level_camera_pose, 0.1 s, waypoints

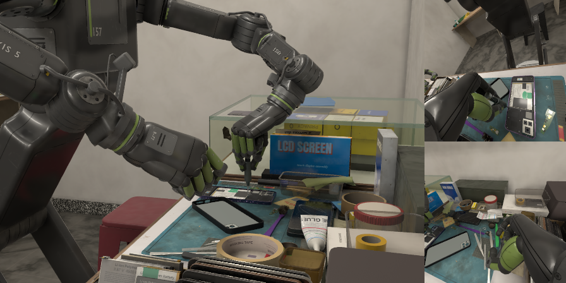R -30 214 699, 20 76 61, 95 0 -30, 16, tips 17 25 107, 17 69 108, 6 44 74, -10 40 66, -21 39 59. L 73 261 979, -5 100 6, 95 3 31, 2, tips 17 -34 124, 16 -56 126, 6 -45 62, -10 -44 55, -20 -38 54. Base. Camera 349, 0 21 98, 100 1 0
R492553425520576561595500470016t500500500i500500500m500500500r500500500l500500500 L518565495495600506595503531002t500500500i500500500m500500500r500500500l500500500 B500500500

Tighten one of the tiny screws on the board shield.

R492553425519577561595500470017t500499500i500501500m500501499 L518566495495600506595503531000t501482494i504519492l501499499 B499500500
